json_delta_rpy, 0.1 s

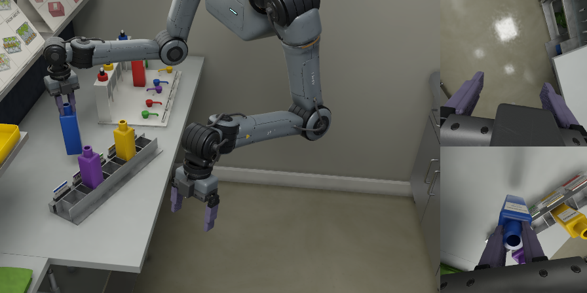R 500 -310 265, 0 -1 -100, -99 -12 0, 28. L 342 351 295, 16 7 -99, 42 -91 0, 94. Base. Camera 693 1194 1183, -36 -72 -60, -90 44 1

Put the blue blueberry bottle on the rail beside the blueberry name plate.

{"right": {"position": {"x": 11.2, "y": 19.2, "z": 1.2}, "rotation": {"roll": 0.1, "pitch": -0.1, "yaw": 4.0}, "grip": 0.00}}
